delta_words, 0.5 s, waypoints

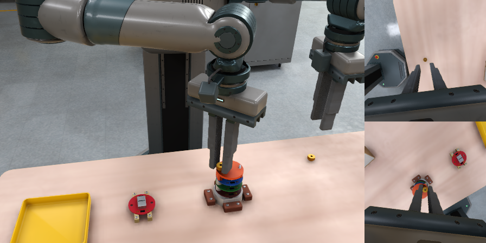R 74 438 521, 0 100 0, -82 0 57, 16. L 304 418 645, 0 100 0, 18 0 -98, 30. Camera 532, 0 55 84, 100 0 0

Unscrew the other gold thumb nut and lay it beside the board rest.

R away 1 ccw 69 close 16 L right 0
